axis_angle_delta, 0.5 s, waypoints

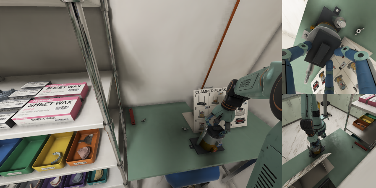R 356 -269 164, 1 1 -100, 100 -2 1, 45, tips 0 -49 147, 17 11 144, -18 11 144. Base. Camera 59 196 663, 79 -13 -60, -16 -99 0

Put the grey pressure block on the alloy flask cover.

position: 0.0 0.0 -0.8; rotation: -0.18 0.98 -0.10 0.1; gripper: 2.9; thumb: 0.0 2.0 -0.4; index: -0.1 -1.3 -0.3; middle: 0.0 -1.2 -0.3
base: 0.0 0.0 0.0
